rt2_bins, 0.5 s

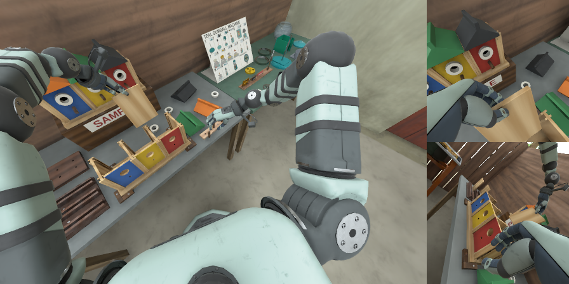R 480 -169 962, 8 33 -94, 19 92 34, 24, tips 13 21 104, 18 58 106, 3 58 105, -10 58 102. L 670 137 1094, -8 -55 -83, -88 -35 32, 5, tips 13 -35 104, 18 -53 106, 3 -52 105, -9 -32 50. Base. Camera 118 -25 1468, 49 -19 -85, -35 -94 0

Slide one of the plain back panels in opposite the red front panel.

0 128 128 128 128 128 128 178 128 128 128 128 128 128 128 128 128 128 128 128 145 103 113 127 125 125 255 128 128 128 128 128 128 128 128 128 128 128 128 128 128 128
